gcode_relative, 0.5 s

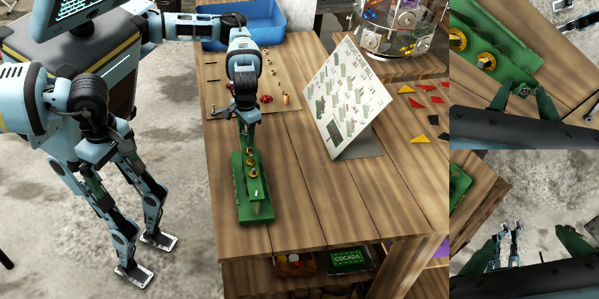R 408 -303 390, 0 0 -100, 0 -100 0, 110. L 495 181 140, 1 0 -100, -85 52 -1, 44. Base. Camera 901 -670 1012, -35 61 -71, 88 47 -4

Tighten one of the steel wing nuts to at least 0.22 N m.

T2 G91 G1 X0.1 Y0.0 Z0.3 A-0.3 B0.2 C59.8 S44.0
